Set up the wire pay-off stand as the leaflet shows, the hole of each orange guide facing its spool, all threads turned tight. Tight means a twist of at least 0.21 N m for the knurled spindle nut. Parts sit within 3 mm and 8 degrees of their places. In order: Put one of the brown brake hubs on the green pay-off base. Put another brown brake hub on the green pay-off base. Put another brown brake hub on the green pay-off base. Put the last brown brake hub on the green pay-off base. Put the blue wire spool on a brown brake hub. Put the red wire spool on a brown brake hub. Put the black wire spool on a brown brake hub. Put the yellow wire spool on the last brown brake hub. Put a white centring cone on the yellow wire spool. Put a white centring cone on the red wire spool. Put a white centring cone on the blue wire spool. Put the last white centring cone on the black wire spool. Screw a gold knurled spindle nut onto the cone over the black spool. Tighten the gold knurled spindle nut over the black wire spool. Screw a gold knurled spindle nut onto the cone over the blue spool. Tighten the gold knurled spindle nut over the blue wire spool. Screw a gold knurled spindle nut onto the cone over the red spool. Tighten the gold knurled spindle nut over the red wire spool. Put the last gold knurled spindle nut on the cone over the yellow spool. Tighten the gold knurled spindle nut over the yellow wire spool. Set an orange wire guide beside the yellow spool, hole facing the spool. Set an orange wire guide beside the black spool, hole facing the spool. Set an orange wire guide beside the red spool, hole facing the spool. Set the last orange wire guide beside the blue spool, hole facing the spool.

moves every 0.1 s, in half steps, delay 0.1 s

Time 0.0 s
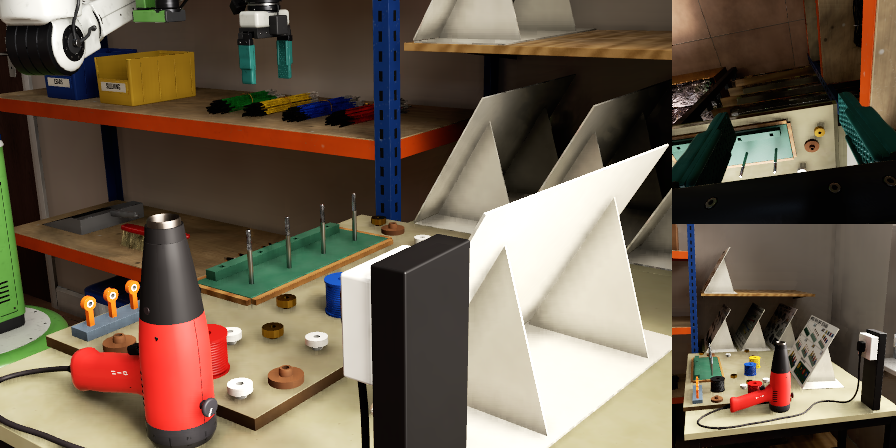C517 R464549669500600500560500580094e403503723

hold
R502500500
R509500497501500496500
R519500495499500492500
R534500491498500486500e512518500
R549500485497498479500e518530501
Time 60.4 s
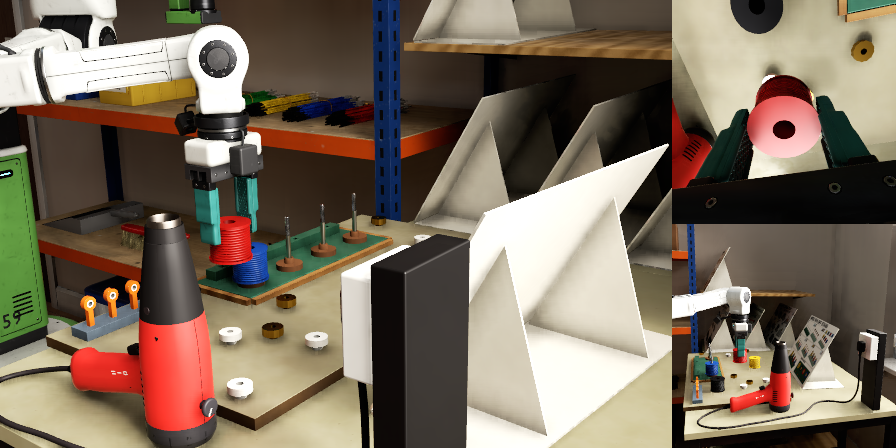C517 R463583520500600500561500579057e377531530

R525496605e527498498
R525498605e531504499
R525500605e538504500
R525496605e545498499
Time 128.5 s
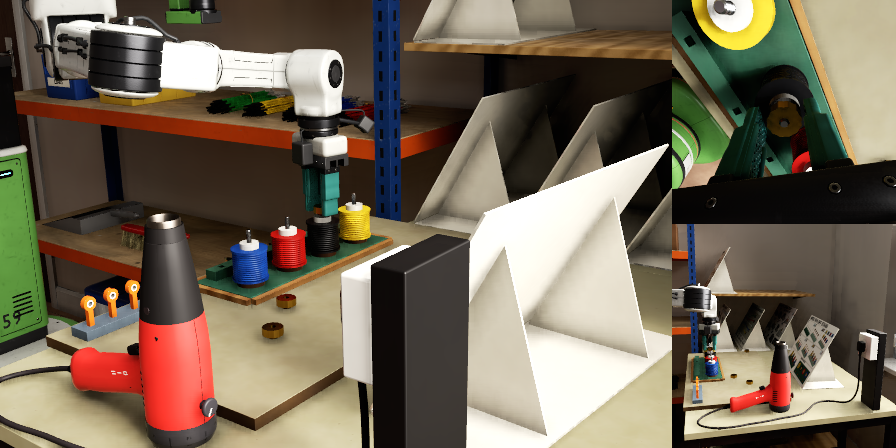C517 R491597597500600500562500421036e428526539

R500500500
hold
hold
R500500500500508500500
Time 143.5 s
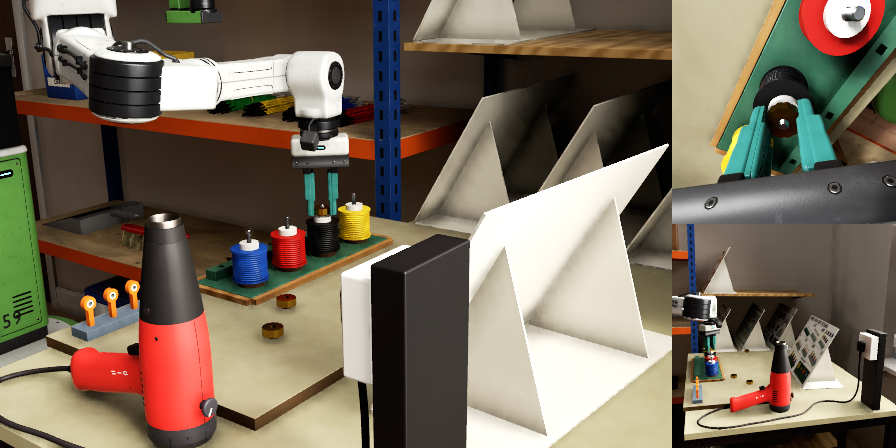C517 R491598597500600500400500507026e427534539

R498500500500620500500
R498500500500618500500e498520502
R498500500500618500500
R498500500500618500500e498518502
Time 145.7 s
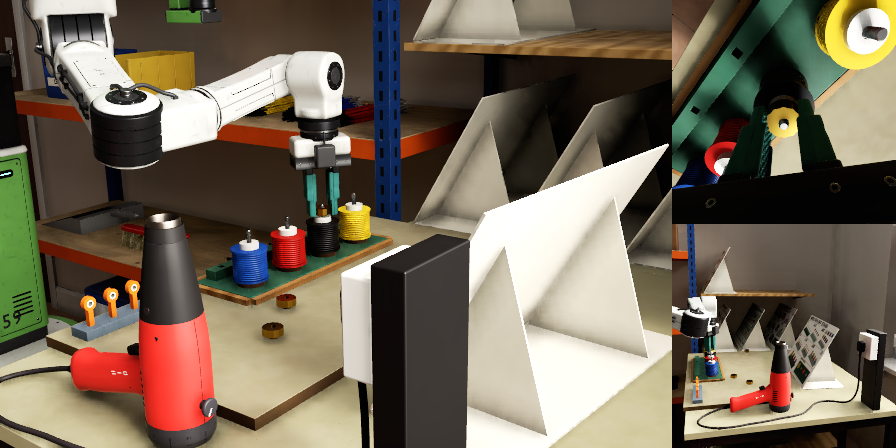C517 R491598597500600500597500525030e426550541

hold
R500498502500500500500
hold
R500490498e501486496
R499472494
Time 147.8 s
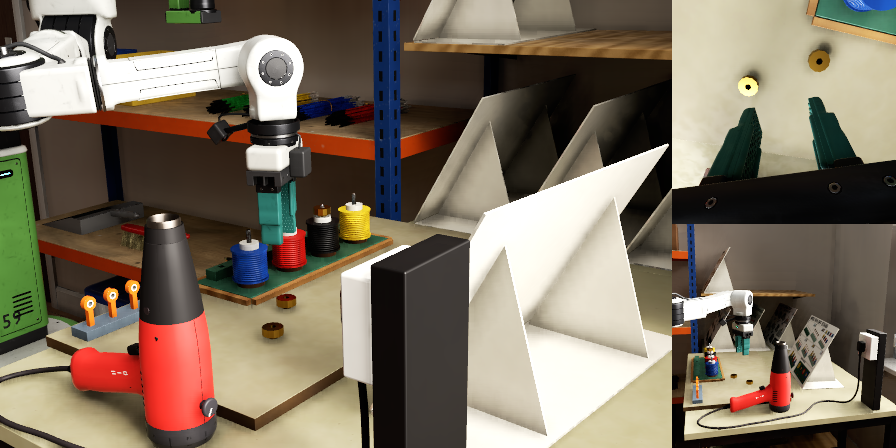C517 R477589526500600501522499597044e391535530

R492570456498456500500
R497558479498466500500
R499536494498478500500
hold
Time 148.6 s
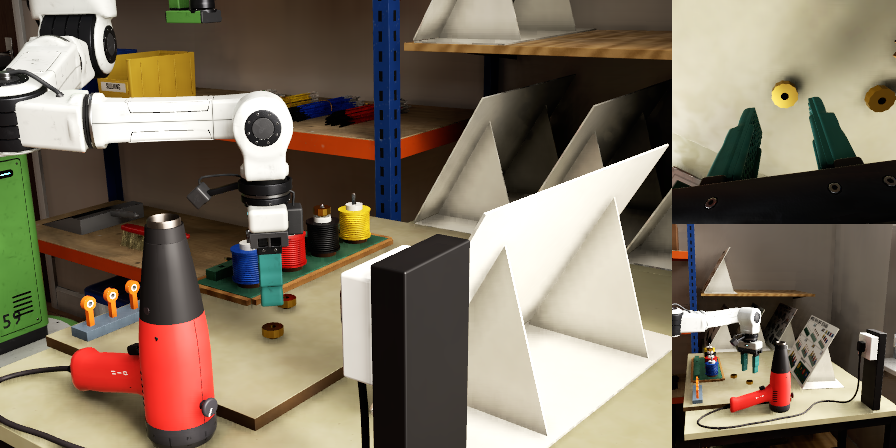C517 R475604515500600500487500599044e390542531

R500512500
R500528500
R500546500e501520504
R500554502e499524506
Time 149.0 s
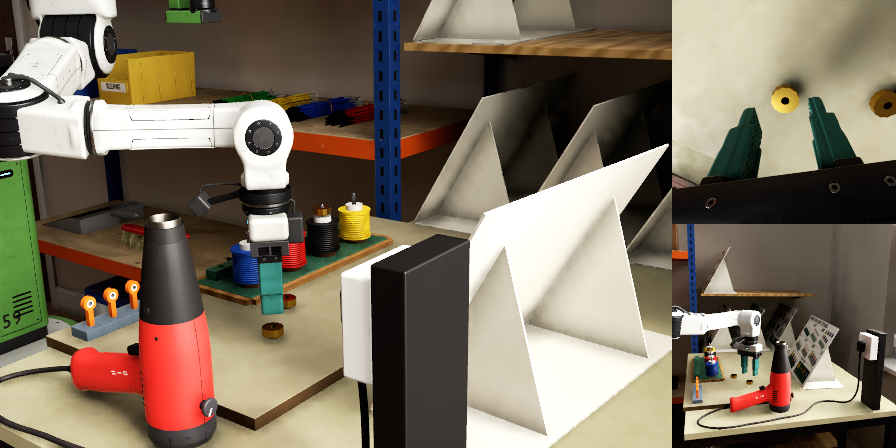C517 R475608515500600500487500599044e391544531

R498548502e499524506
R500534500e501518504
R500518500
hold
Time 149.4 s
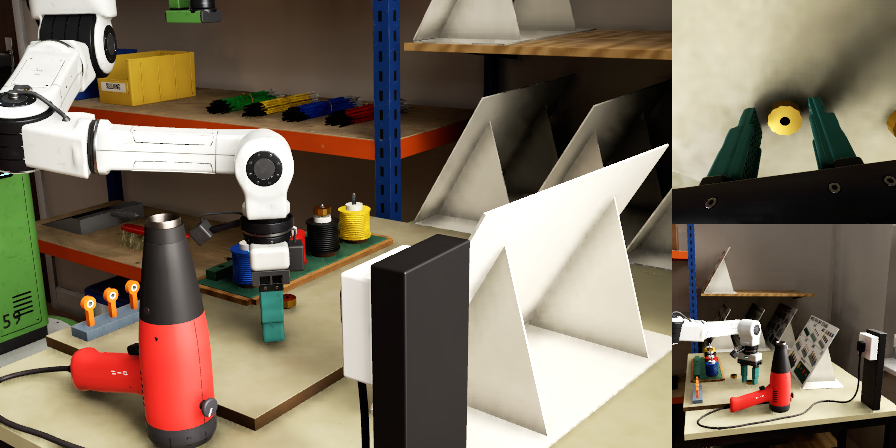C517 R475617515500600500487500599044e391548532

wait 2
R500498500500500500460
R500498500500500500460
R500500500500500500460
R500500500
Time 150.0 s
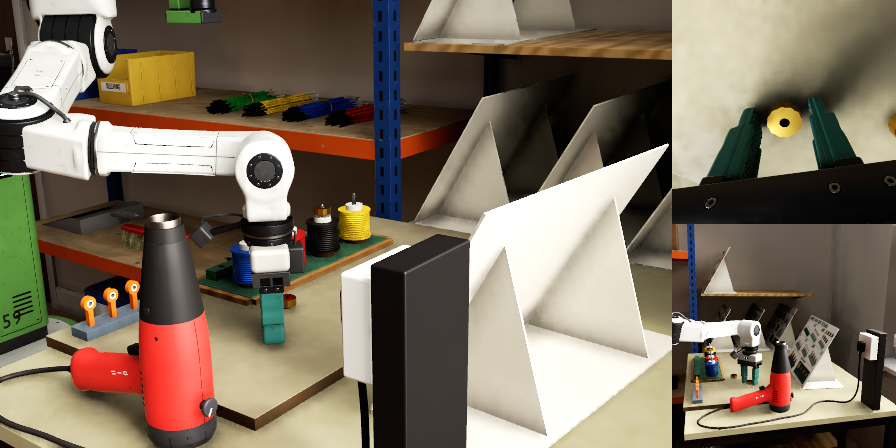C517 R475617515500600500487500599041e391549532

R500500500500500500463
hold
R500498500
R500490500
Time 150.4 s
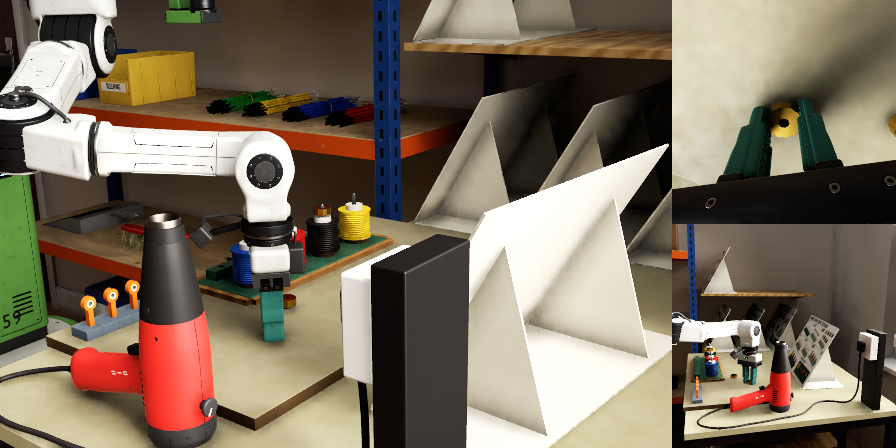C517 R475618515500600500487500599027e391549532

R500478500500496500500
R500464502500480500500
R497454504500458500500
R497444510500432500500e489458492
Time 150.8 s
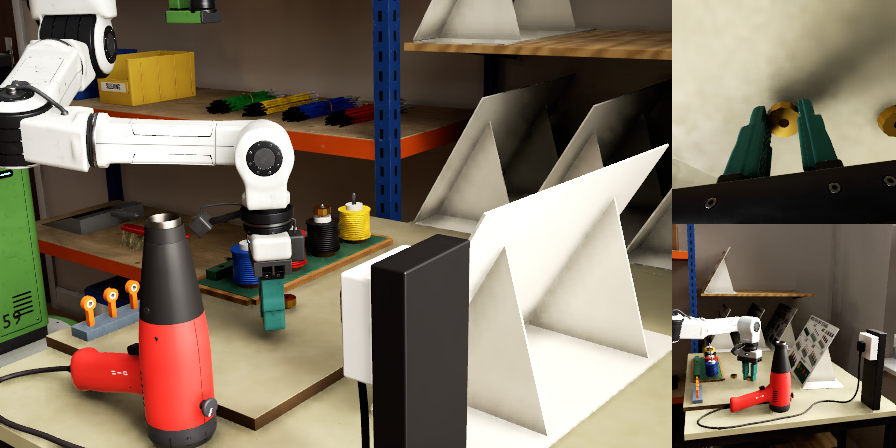C517 R475612516500600500477500597027e391547532

R496438516500412500500e487450492
R494436523500402500500e491452493
R491438531500400500500e489458494
R487446543500400500500e486464496
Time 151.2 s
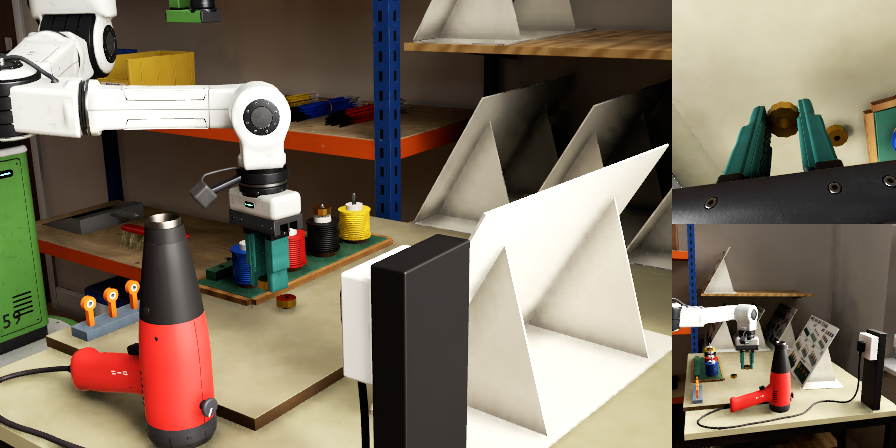C517 R474600520500600500424500565027e389537530

R484454550500400500500e482468497
R483466558500400500500e482478499
R482476564500400500500e484486500
R484488566500400500500e486490500
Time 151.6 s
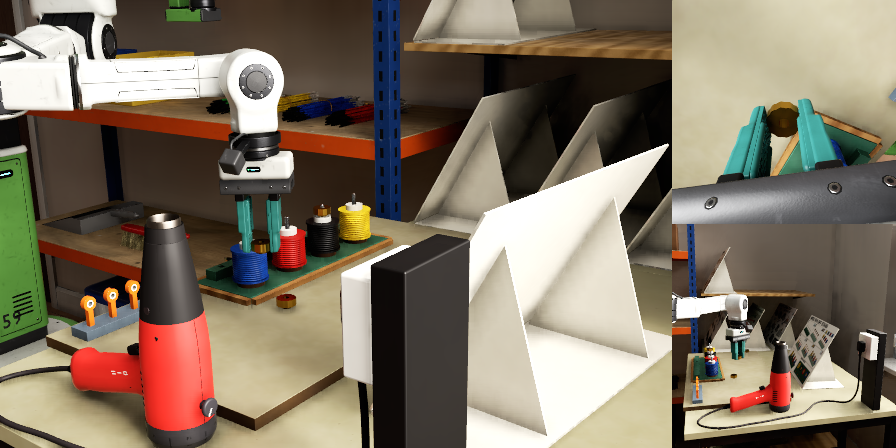C517 R471591531501600500400501497027e385531529

R482496568502400502500e490492499
R482496568500400502500e492492501
R482500568500400500500e494498499
R482498566500400500500e496494501
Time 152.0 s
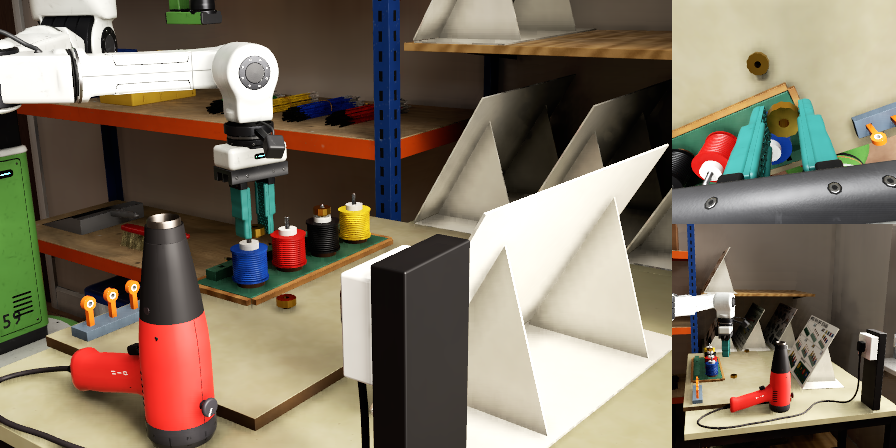C517 R467589545500600499428500431027e383529529

R482504564502400502500
R486498554500400500500
R487506547502404500500
R491502535500420500500
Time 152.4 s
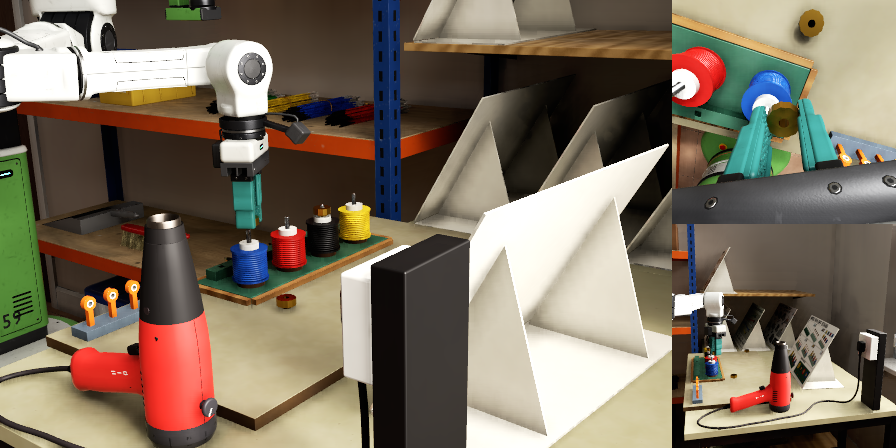C517 R464590557500600500493500400027e382529529

R494502523500442500500
R496502512500468500500e500494498
hold
hold
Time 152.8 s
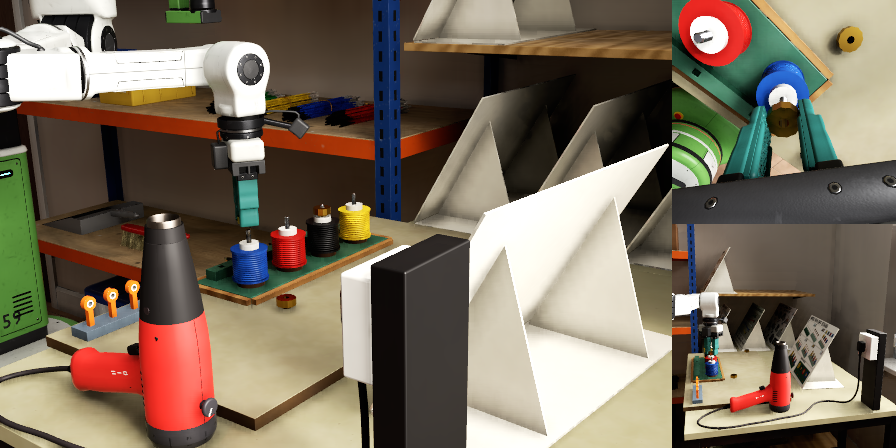C517 R463591562500600500529500404027e383529529

hold
hold
hold
R500506500
R500514500
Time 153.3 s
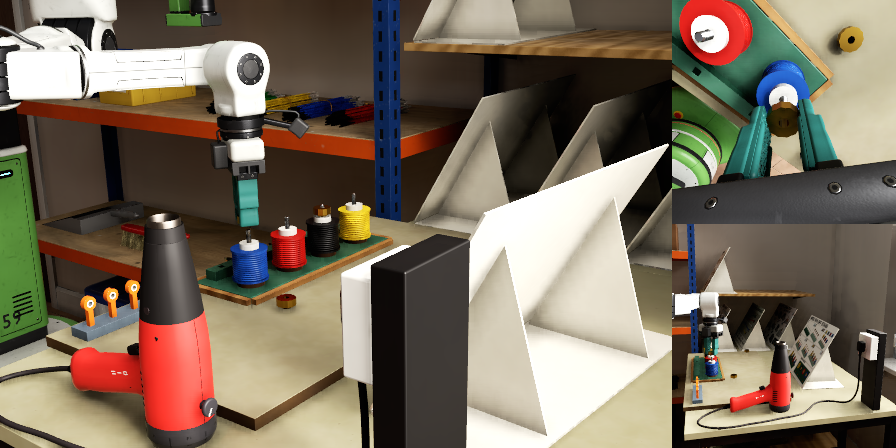C517 R463591562500600500528500404027e383528529

R500518500
R500520502
R500520500
R500520500
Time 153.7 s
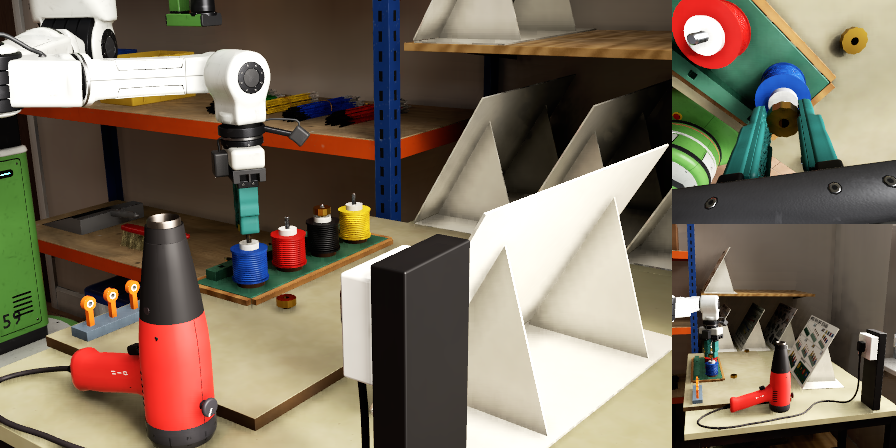C517 R463594562500600500528500404027e383531529

R500512500
R500504500
hold
hold
R500500500500548500500
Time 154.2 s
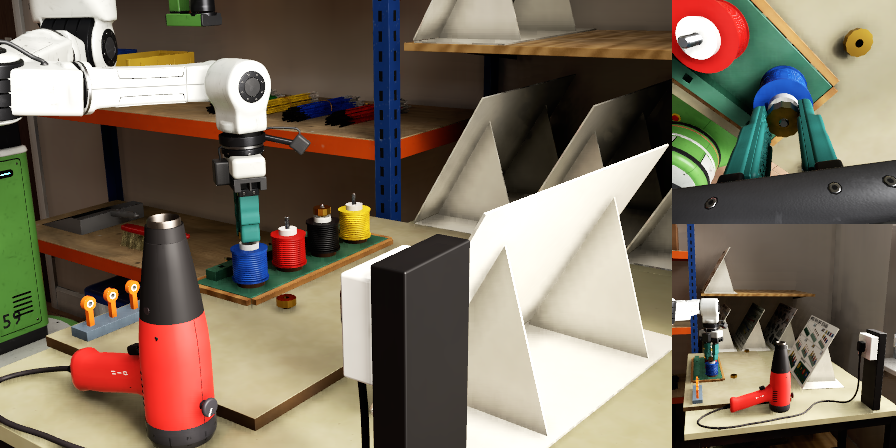C517 R463597562500600500528500404027e383533529

R500502500500594500500
R500502500500614500500e496514499
R498502500500616500500
R498500500500616500500
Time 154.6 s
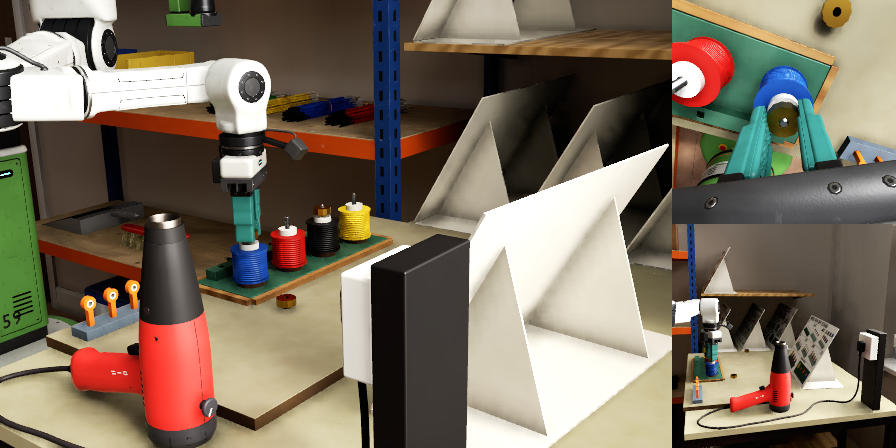C517 R463597562500600500475500403027e383535530

R498500500500616500500
R498500500502616500500
R498500500502616500500e497518504
R498500500500616500500
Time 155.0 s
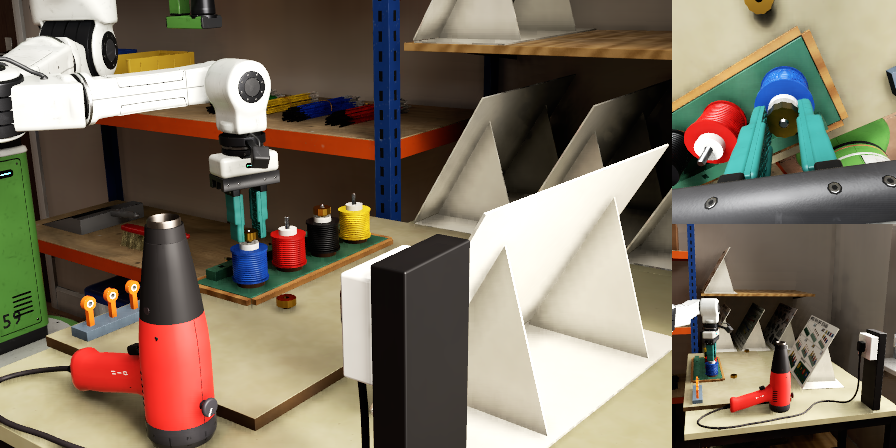C517 R463597562500600500411500454026e383539530

R498500500500618500500
R498500500500618500500e500516502
R498500500500616500500
R498500500502616500500
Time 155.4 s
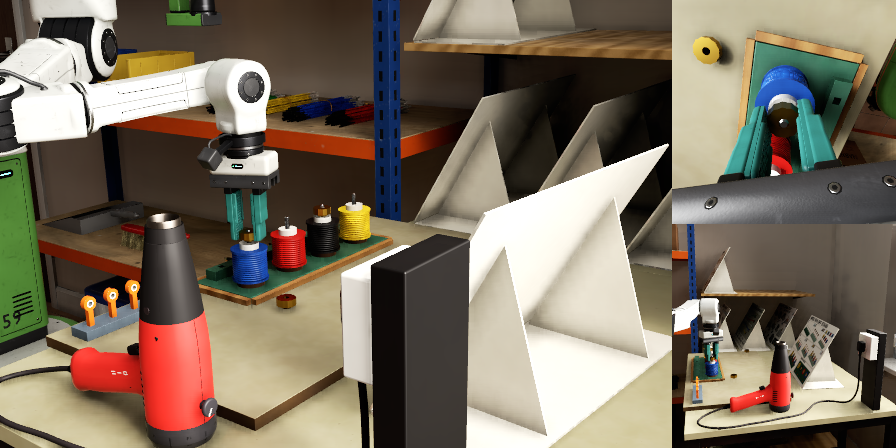C517 R463597562501600500407501537026e383543530

R498500500502616500500
R498500500500616502500e503520505
R498500500502616502500
R498500500502616500500e498500500
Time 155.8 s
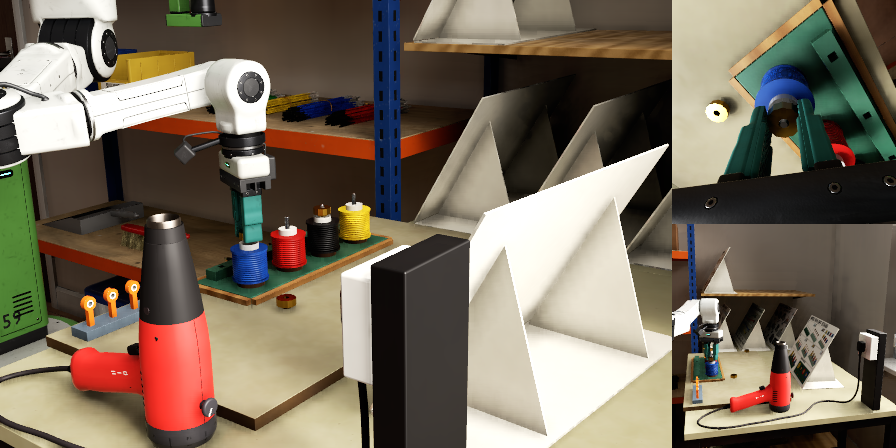C517 R463597562501600500466500594026e383547531

R498500500500616500500e501480496
R498500500502616500500e498488498
R498500500502616500500
R498500500500616500500
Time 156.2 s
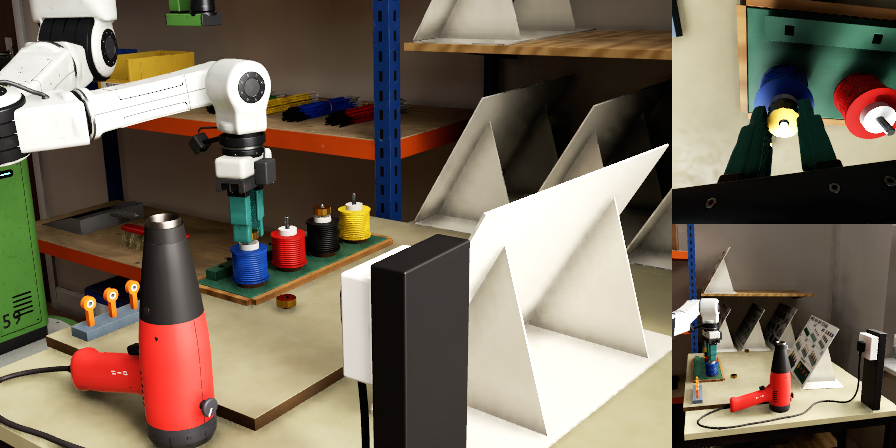C517 R463597562500600500547500588026e383546531

R498500500500616500500e498498500
R498500500502616500500e497478495
R498500500502616500500
R498500500500616500500
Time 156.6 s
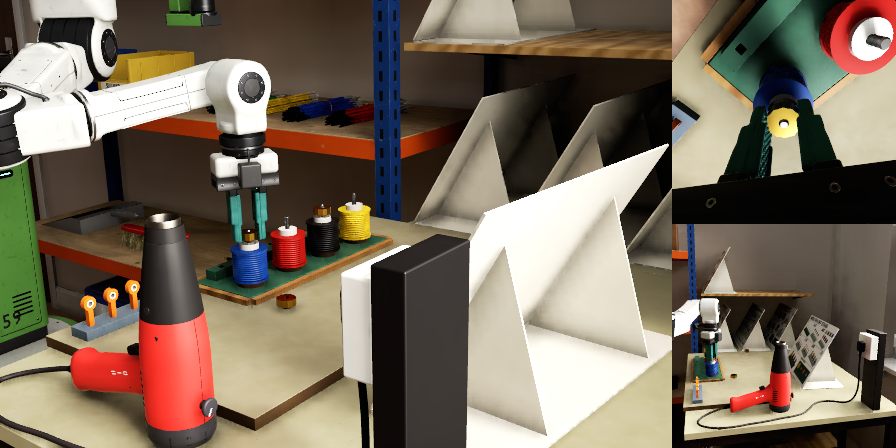C517 R463597562500600500597500523026e383546531

R498500500500608500500e499518504
R498500500500570500500
R498500500500528500500
hold
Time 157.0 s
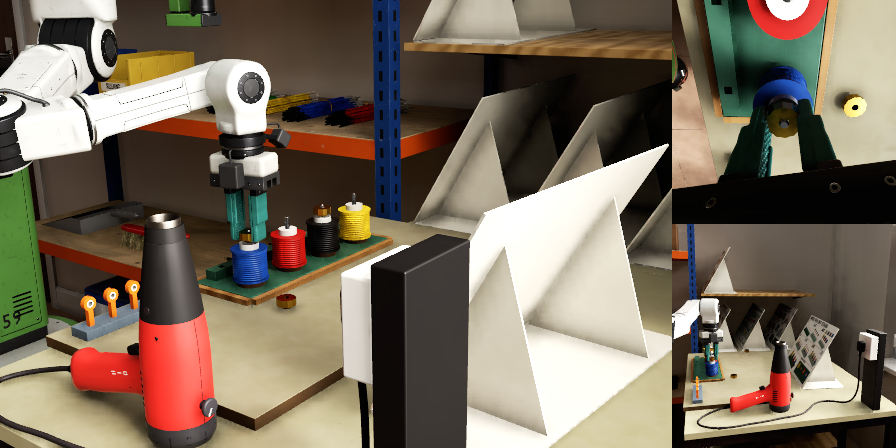C517 R463597562500600500589500454026e383549532

hold
R498502500500498500510
hold
hold
hold
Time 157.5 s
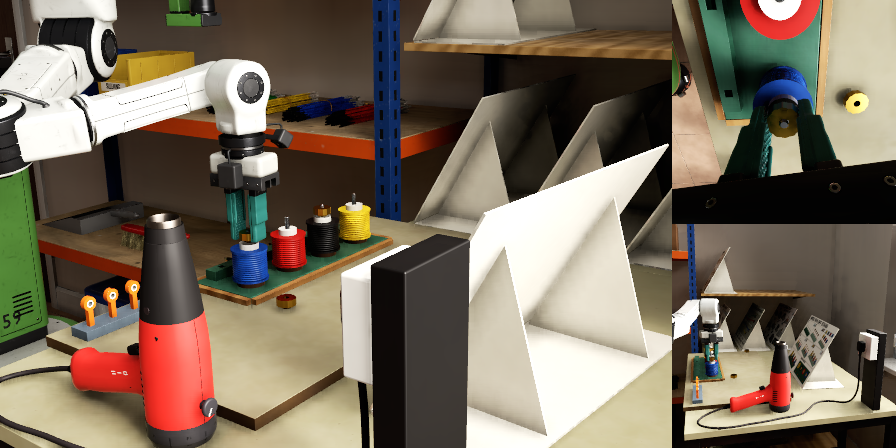C517 R463598562501600500587500451028e383550532

R500498500500492500500
R500498500500452500500
R500498500500410500500
R500500500500388500500e499472494
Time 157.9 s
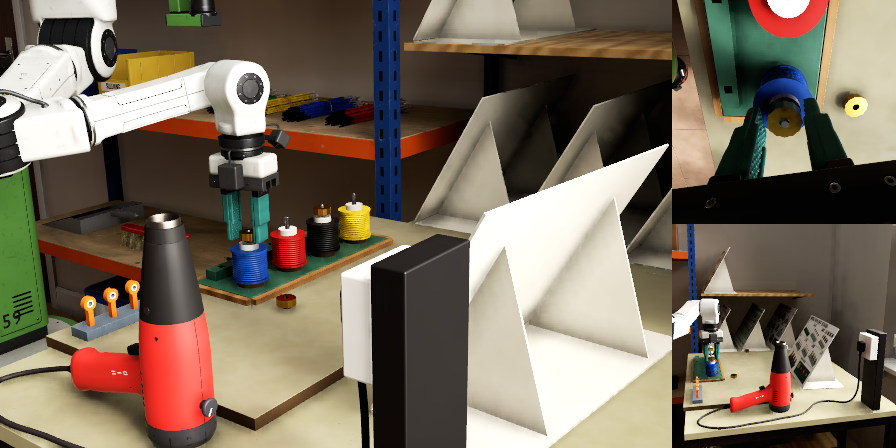C517 R463598562500600500593500464036e382549532

R500500500500384500500
R500498500498384500500
R500498502500384500500
R500498502500384500500e501476496
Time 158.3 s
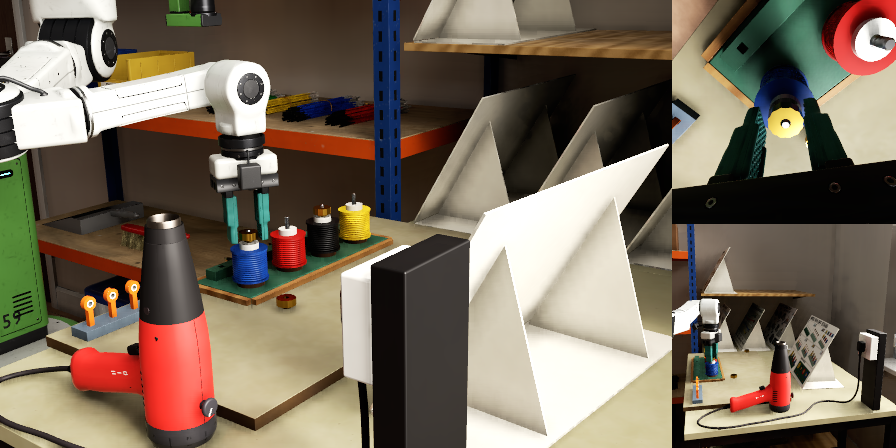C517 R463598562500600500590500544036e382544531

R500500500500384500500
R500500500500384500500
R500498500500384500500
R500498500498384500500e499476496
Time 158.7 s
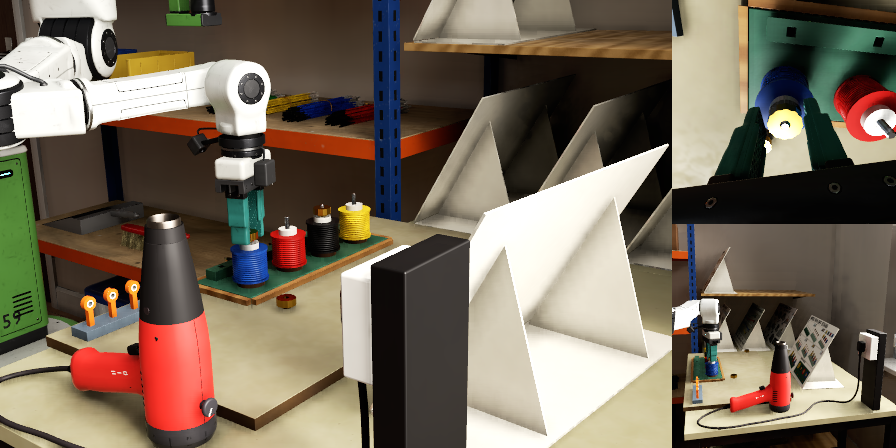C517 R463598562500600500526500596036e383540530

R500500500498384500500
R500500500500384500500
R500498500500384500500
R500498500500384500500e500478498
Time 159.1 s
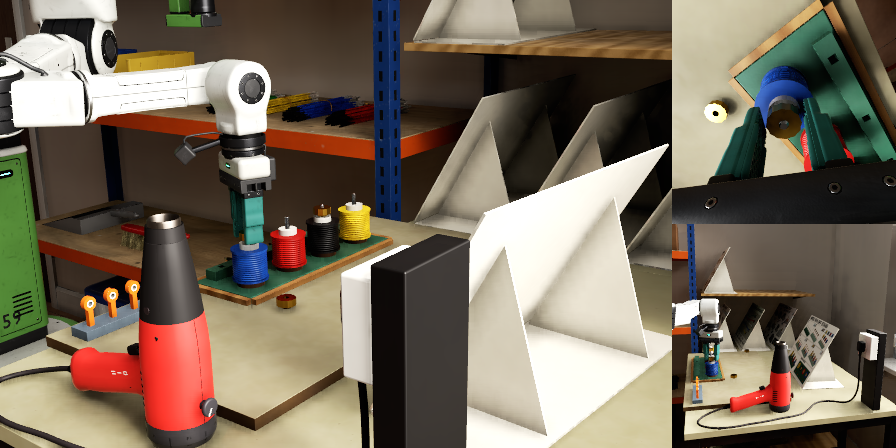C517 R463598562500600500445500584036e383536530

R500498500500384500500
R500500500500384500500
R498500500500384500500
R500498500500384500500e500480498
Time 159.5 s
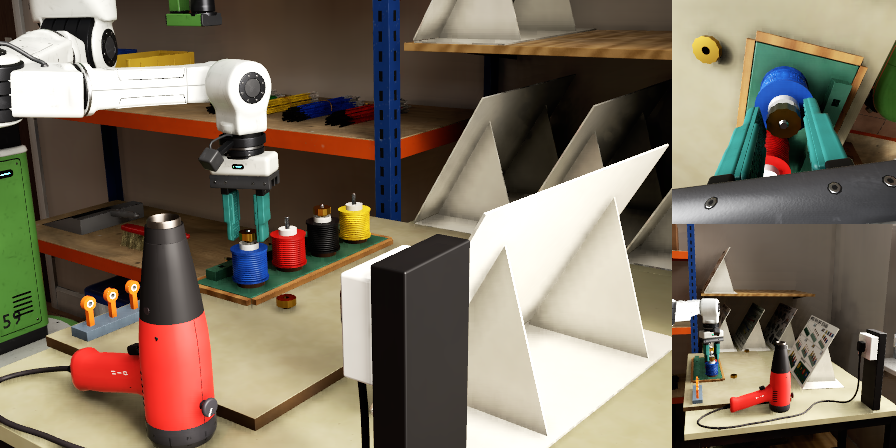C517 R463598562500600500401500514036e383533529

R500498500500384500500
R500498502500384500500e502484498
R500498500500384498500
R500500500500384498500e500486498
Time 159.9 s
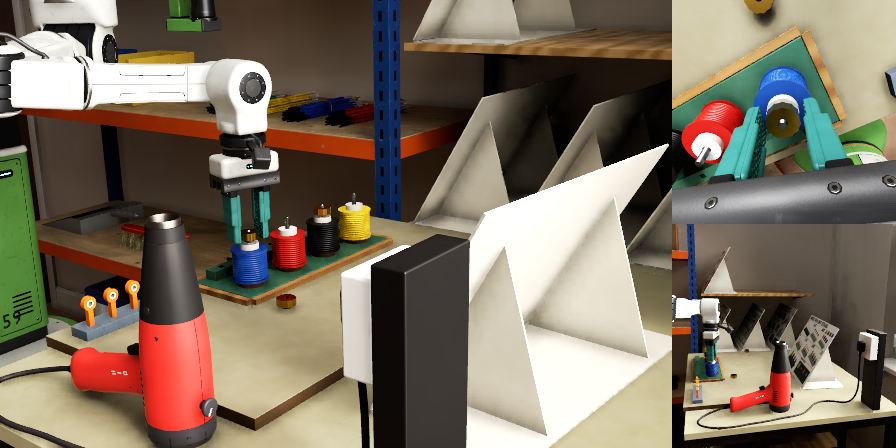C517 R463597562500600500424500436036e384529529

R500500500500384500500
R500498500500384500500
R500502500500392500500e502490500
R500498500500432498500
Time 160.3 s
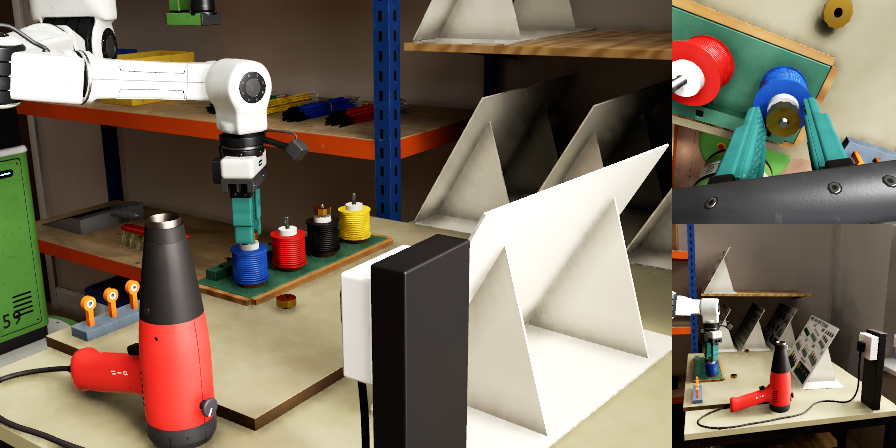C517 R463597562500600500498500400036e384527529

R500498502500474500500
hold
hold
hold
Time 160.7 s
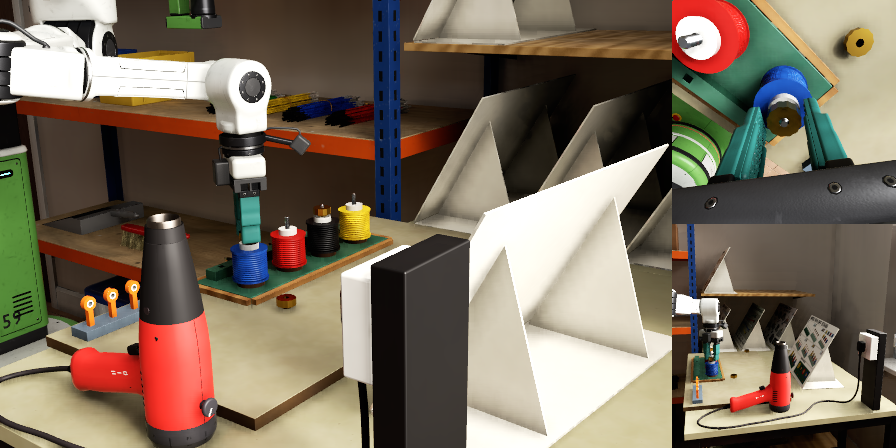C517 R463597562500600500528500404036e384526529

R500500500500500500464
hold
hold
hold
hold
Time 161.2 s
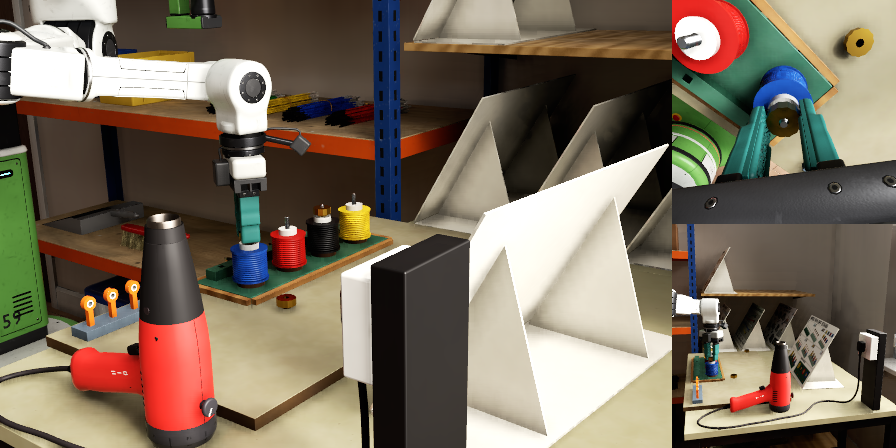C517 R463597562500600500528500404027e384526529

hold
R498500500500526500500
R498500500500570500500
R498500500500604500500
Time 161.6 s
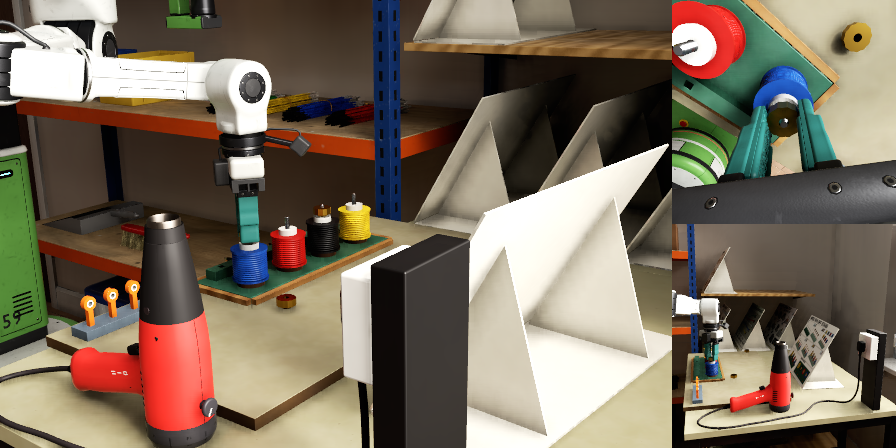C517 R463597562500600500515500401026e384526529

R500500500500614500500e498510500
R500500500500616500500
R500500500500616500500
R498500500500616500500e500510500
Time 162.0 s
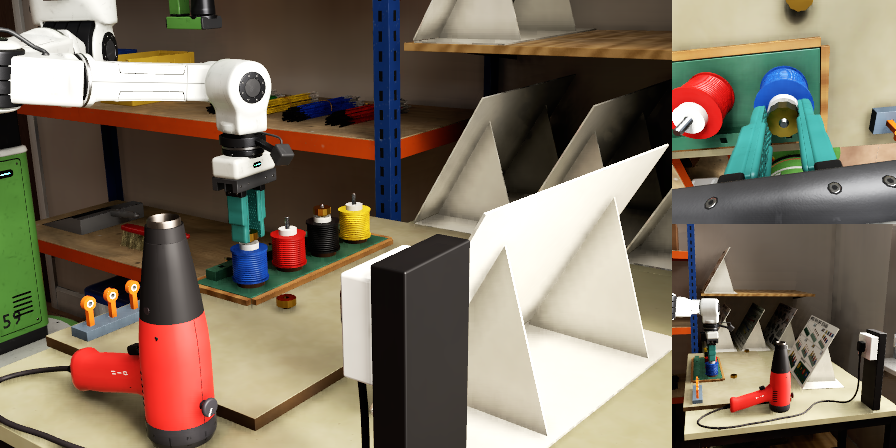C517 R463597562500600500437500422026e384529529

R498500500500616500500
R498500500500616500500
R498500500500616500500
R498500500500616500500e500514502
